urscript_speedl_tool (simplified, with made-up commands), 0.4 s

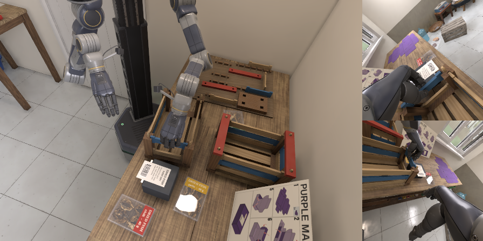R -246 633 581, 0 100 0, 44 0 -90, 96, tips 15 -12 123, 21 106 124, 4 106 125, -13 107 122, -28 104 102. L -9 675 428, -2 100 0, 38 1 92, 3, tips 15 -38 124, 21 -56 126, 4 -55 125, -13 -51 122, -27 -52 109. Base. Camera 826, 5 78 62, 100 -6 0

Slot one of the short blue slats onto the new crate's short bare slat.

right: speedl(in_tool([0.000, 0.000, 0.000, 0.00, 0.00, 0.00]), a=5)
right: rq_move(0)
right: set_thumb([0.000, 0.000, 0.000])
right: set_index([0.000, 0.000, 0.000])
right: set_middle([0.000, 0.000, 0.000])
right: set_ring([0.000, 0.000, 0.000])
right: set_little([0.000, 0.000, 0.000])
left: speedl(in_tool([-0.001, -0.001, 0.125, -0.01, 0.03, 0.00]), a=5)
left: rq_move(255)
left: set_thumb([0.000, 0.000, 0.000])
left: set_index([0.000, 0.000, 0.000])
left: set_middle([0.000, 0.000, 0.000])
left: set_ring([0.000, 0.000, 0.000])
left: set_little([0.000, 0.000, 0.000])
set_base([0.000, 0.000, 0.000])
